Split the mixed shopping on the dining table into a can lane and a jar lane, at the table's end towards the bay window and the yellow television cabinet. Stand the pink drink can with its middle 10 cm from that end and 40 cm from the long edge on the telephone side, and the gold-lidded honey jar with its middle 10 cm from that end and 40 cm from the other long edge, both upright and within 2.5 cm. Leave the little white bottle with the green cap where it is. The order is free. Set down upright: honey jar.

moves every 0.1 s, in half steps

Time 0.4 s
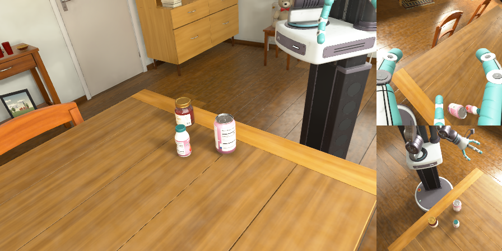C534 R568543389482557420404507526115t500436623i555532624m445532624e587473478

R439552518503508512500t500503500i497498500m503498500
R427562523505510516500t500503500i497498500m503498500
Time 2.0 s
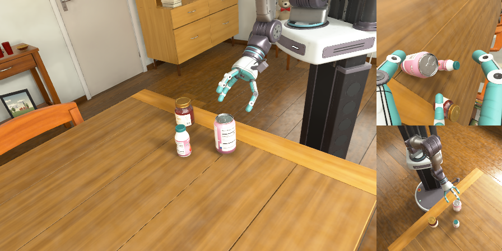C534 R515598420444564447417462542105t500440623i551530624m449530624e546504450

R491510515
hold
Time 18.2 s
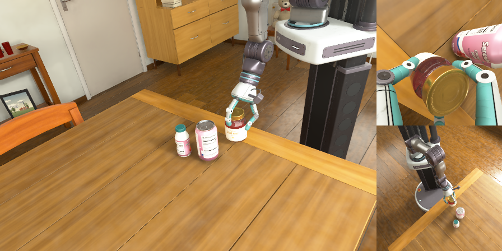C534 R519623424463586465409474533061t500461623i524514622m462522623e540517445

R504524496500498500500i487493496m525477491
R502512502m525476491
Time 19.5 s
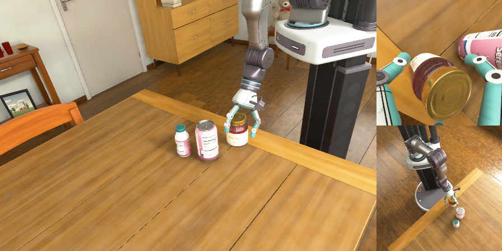C534 R519627423463586464409474532096t500445623i544526623m450529623e540521444

Rm502499500
hold
Rm502499500
hold
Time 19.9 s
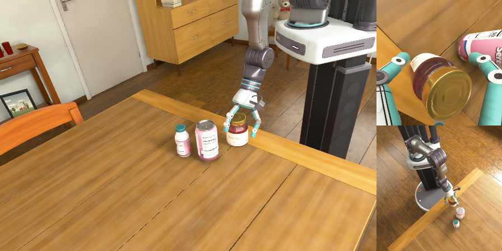C534 R519627423463586464409474532095t500446623i546527623m453527623e540521444

R498496504t500495500i505503500m496502500
R500480506t500494500m495503500
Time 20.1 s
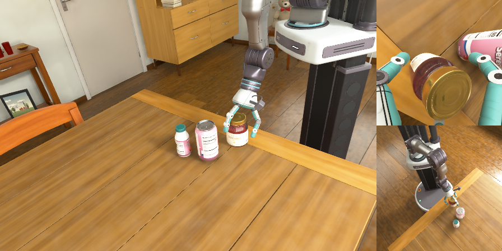C534 R519627423463586465409474532096t500445623i548527623m452527623e540521444

R504462508
R507444510498500502500
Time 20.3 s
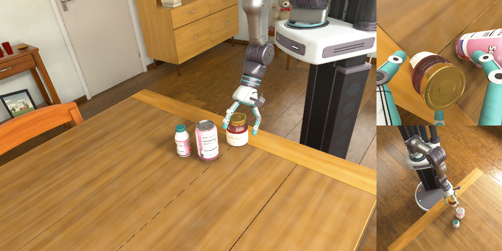C534 R520623424463586465409474532105t500441623i551529623m449529623e541517445

R509432511
R509428511498500502500
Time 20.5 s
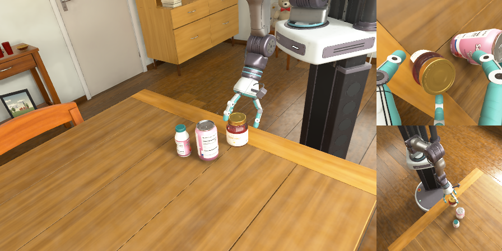C534 R521616425462585464409474532106t500440623i551530623m448530623e543510447

R507428510496500502500
R496428504494500506500
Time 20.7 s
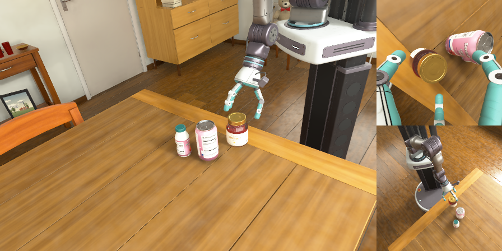C534 R522609425462585463409473533106t500440623i551530623m448530623e546503450

R484432497491502509500
R459456481485504515500
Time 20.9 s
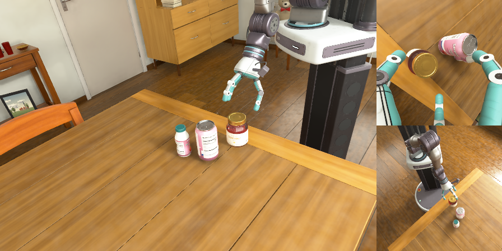C534 R520601425459582461410471534106t500440623i551530623m448530623e549498453

R438480468481504519500
R430496464481504521500
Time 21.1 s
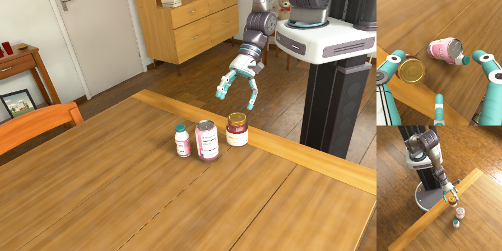C534 R514599421453576456413467537106t500440623i551530623m448530623e548499453

R434500468481504521500
R446500475483504517500
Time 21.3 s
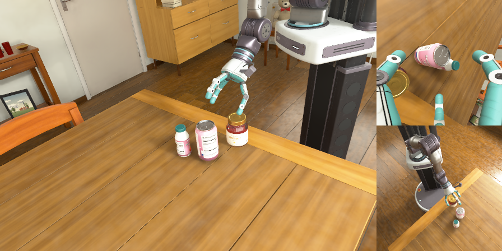C534 R507599417446570452416464541106t500440623i551530623m448530623e545503452

R461500484489504513500
R480500493494502506500
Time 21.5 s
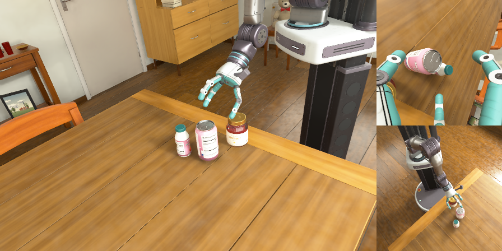C534 R502599414443565450419462544106t500440623i551530623m448530623e543505451

hold
hold
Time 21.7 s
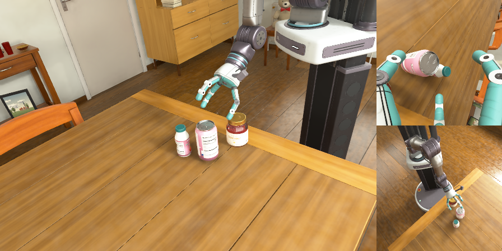C534 R501599414442564449419461544106t500440623i551530623m448530623e543506451

hold
R494516498502500498500
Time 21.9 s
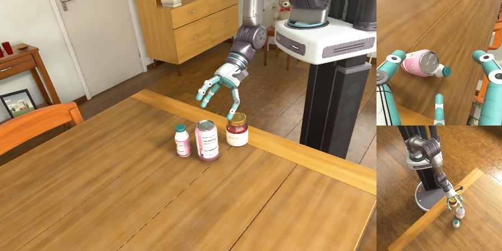C534 R501599414442564450419461544106t500440623i551530623m448530623e543506451

R488536493506500494500
R483546489507500492500
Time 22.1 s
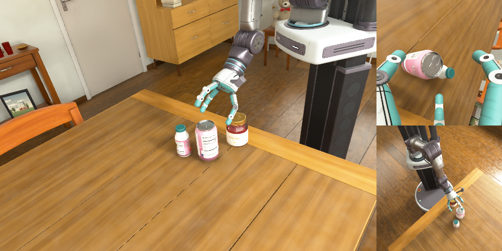C534 R500604413444567451418463543106t500440623i551530623m448530623e542509450

R483550487509500489500
R483550487509500489500
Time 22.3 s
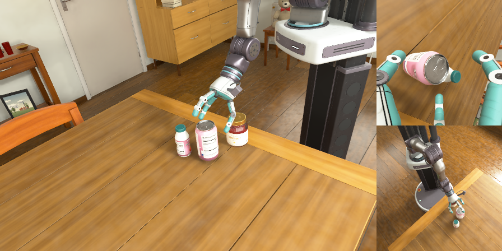C534 R498610411447571454416465542106t500440623i551530623m448530623e540513448

R485548489507500492500t500502500i499499500m501500500
R490538495504500496500t500508501i492495502m508496502
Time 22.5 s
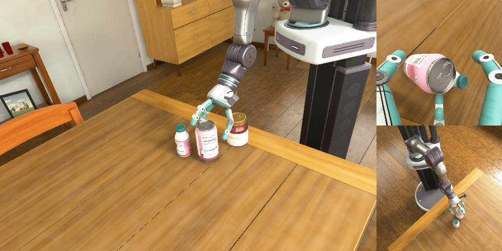C534 R496615410449573455415466541104t500441623i551529623m449530623e539517447

R494528498502500498500t500503500i498499500m503498500
R498516500t500507501i491495501m509495501
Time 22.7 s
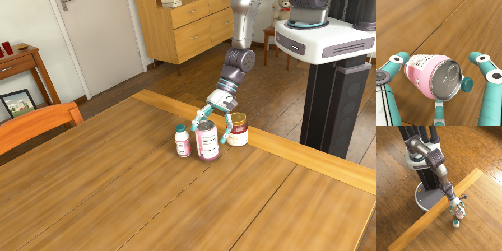C534 R496617409449574456415466541096t500445623i547527624m453527624e538520446

Rt500498500i501501500m499501500
Ri503501499m497501499
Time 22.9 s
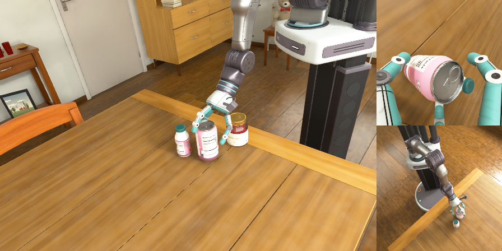C534 R496618409449574456415466541093t500446624i546526624m454527624e537521446

R500498504
Rt500505499i498499499m502499499
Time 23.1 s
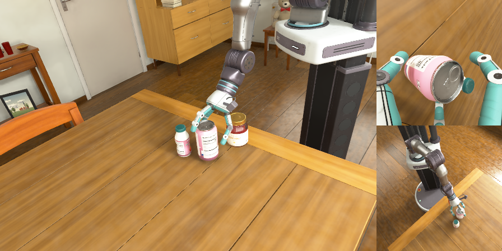C534 R496618409449574456415466541098t500444624i548528623m452528623e537521446

Ri496498500m504498500
Rt500506500i495497500m504497500
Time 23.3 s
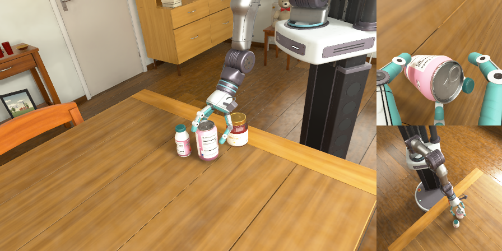C534 R496618409449574456415466541091t500449623i545526623m455526623e537521446

Rt500503500i495497500m505497500
Ri495497500
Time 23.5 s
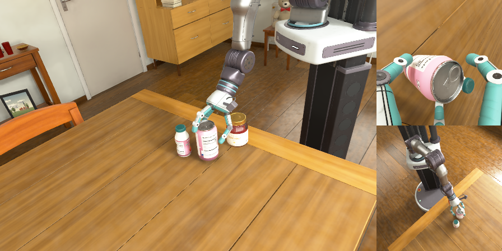C534 R496618409449574456415466541085t500451623i542524623m457525623e537521446

Ri495497500m504497500
Rt500502500i495497500m505497500
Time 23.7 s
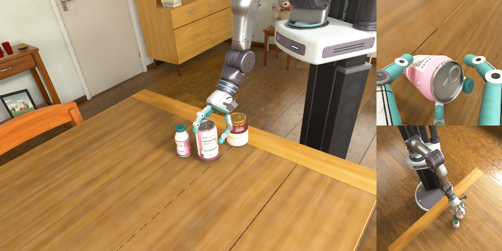C534 R496618409449574456415466541081t500451623i540523623m459523623e537521446

Rt500503500i495497500
Rt500504500i496497500m504497500
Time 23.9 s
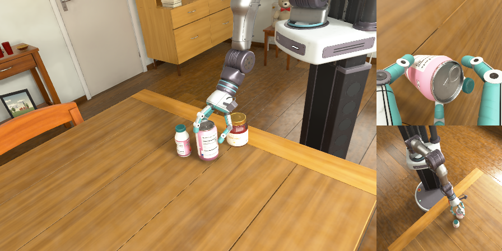C534 R496618409449574456415466541075t500453623i537521623m462522623e537521446

Rt500504500i496497500m504497500
Rt500503500i496497500m504497500
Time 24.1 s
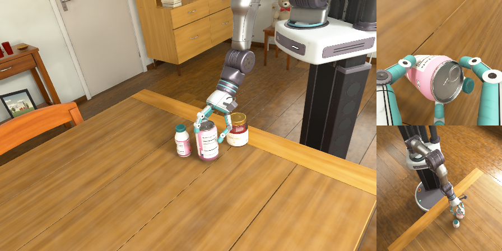C534 R496618409449574456415466541071t500456623i534520623m463521623e537521446

Rt500504500i496498500m500500501
Rt500505500i496498500m499500500
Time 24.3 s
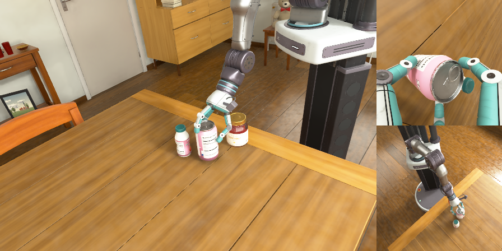C534 R496618409449574456415466541069t500458623i533519623m463521624e537521446

Rt500505500i500500501
Rt500501500i501500500
Rt500506499i490494498m509495499
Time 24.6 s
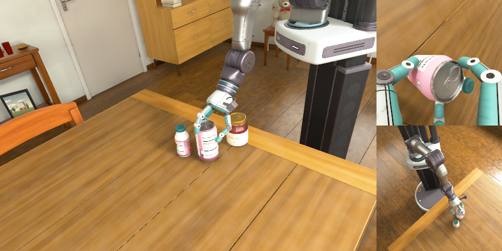C534 R496618409449574456415466541068t500459623i534519624m463521623e537521446

Rt500514497i480489494m519489496
Rt500520496i474485491m526485493
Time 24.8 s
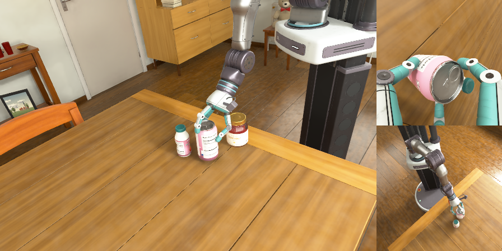C534 R496618409449574456415466541064t500461623i531518623m465520623e537521446

Rt500519496m524486493
Ri477487492
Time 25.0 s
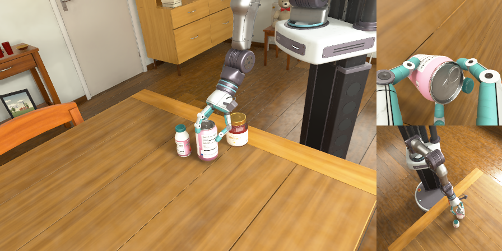C534 R496618409449574456415466541063t500461623i530518623m465520623e538521446

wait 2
R500498504
R500488504
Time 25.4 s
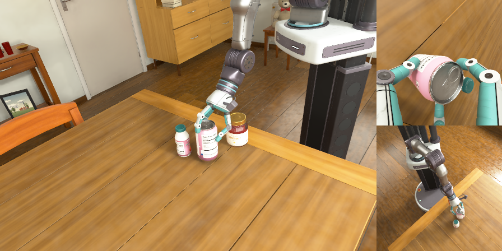C534 R496617409449574456415466541063t500461623i530517623m465520623e538521446

R500474504502500498500
R500462502502500496500
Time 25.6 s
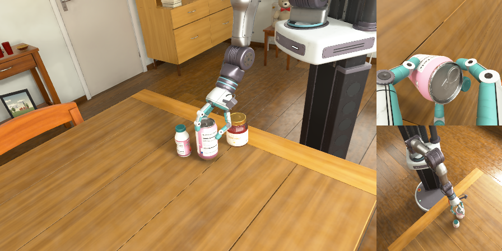C534 R496615409450575457415467540062t500461623i530517623m465520623e538518447

R500458502504500496500
R500470504
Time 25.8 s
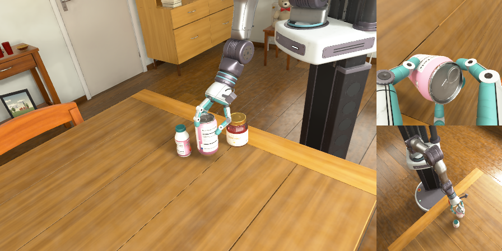C534 R496611409451576457414467540062t500461623i530517623m465520623e539515448

hold
hold
hold
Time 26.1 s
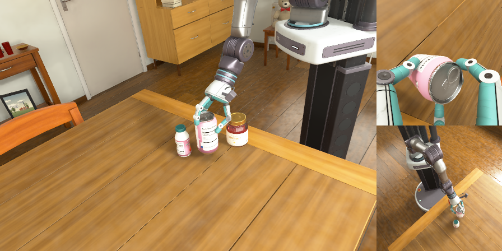C534 R496610409451576458414468540062t500461623i530517623m465520623e540514448

R500496504
R502496506
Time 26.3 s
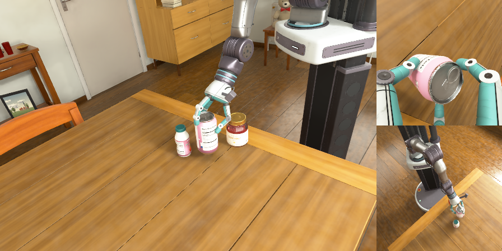C534 R496610409451576458414467540062t500461623i530517623m465520623e540513448

R507494522500502500500
R512494539500504500500
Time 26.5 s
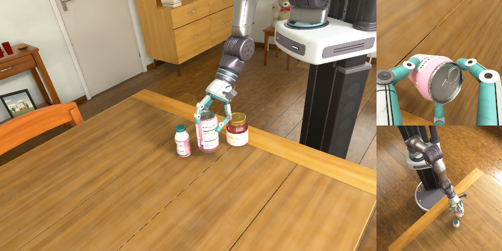C534 R497610411451576458415467541062t500461623i530517623m465520623e540513449

R516494559500508500500
R517494575500512498500
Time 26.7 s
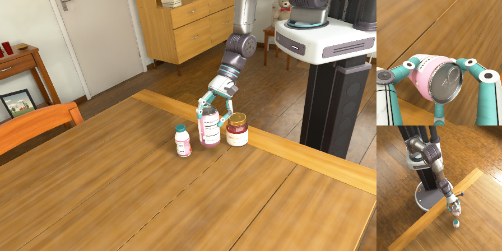C534 R499610418450576460416468543062t500461623i530517623m465520623e539511451

R510494590502516498500
R500496596502518498500
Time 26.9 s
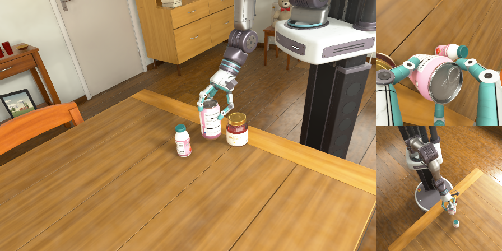C534 R500609425449577462418468547062t500461623i530517623m465520623e538509454

R486498599500522500500
R476498600500524500500
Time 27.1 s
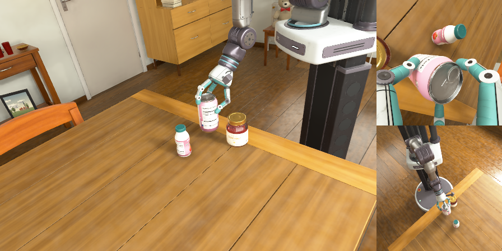C534 R498609437445577468423468555062t500461623i530517623m465520623e536508458

R464500596500526500500
R453500589500526500500
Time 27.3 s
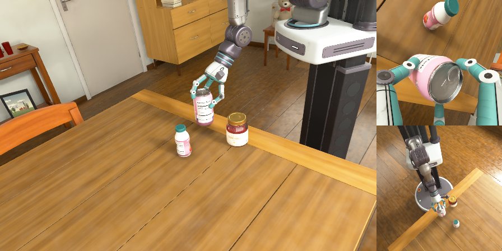C534 R494609446442577473428468562062t500461623i530517623m465520623e533508464

R445504576500522500500m523485493
R442512562502518500500m523485493
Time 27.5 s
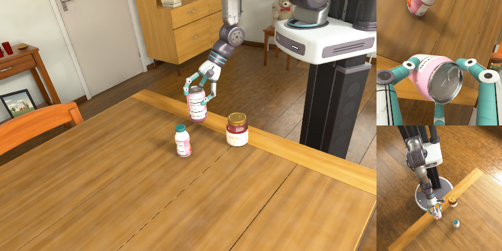C534 R488610453440577478433468567062t500461623i530517623m465520623e530509468

R457524543500512500500m523485493
R478534525500508500500m523485493
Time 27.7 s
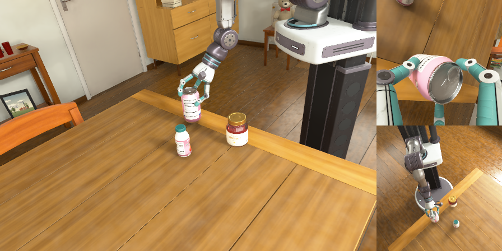C534 R484614457440577480436468570062t500461623i529517623m465520623e528512471

R493532512m523485493
R500522506m523485493
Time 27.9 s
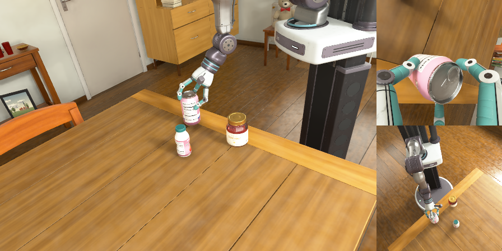C534 R483617457440577481437468571062t500461623i529517623m465520623e526516471

R502510504m523485493
Rm523485493
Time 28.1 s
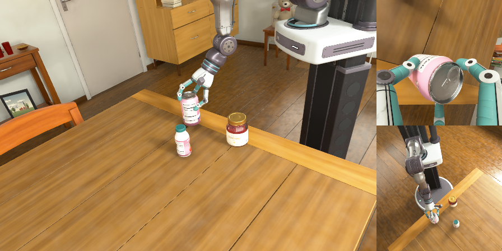C534 R483618457439577481437468571062t500461623i530517623m465520623e525517471

Rm523485493
Rm523484493
R502504502t500514497i483491495m518488496
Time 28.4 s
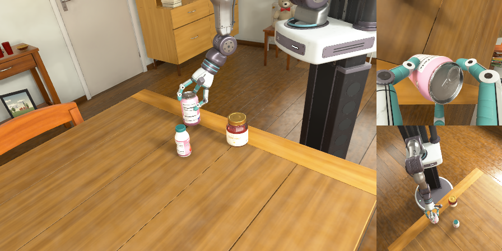C534 R483618458439577481437468571062t500461623i530517623m465520623e525517471

Rt500505499i494497499m506496499
Rt500499500i501500500m499500500
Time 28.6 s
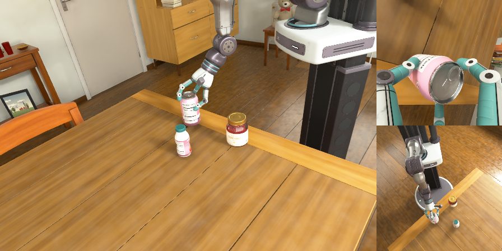C534 R483618458439577481437468571064t500461623i531518623m464520623e525517471

Rt500497500i502501500m497502500
Rt500495500i503502500m496502500
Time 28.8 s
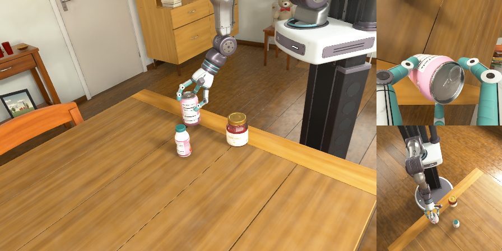C534 R483618458439577481437468571068t500459623i533519623m463521623e525517471

Rt500484500i516509500m487508500
Rt500488500i518510499m490506500
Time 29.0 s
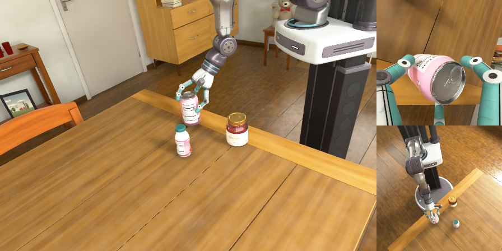C534 R483618458440577481437468571085t500450623i540523624m456525623e525517471

Ri512507500m494503500
Rt500499500i503502500
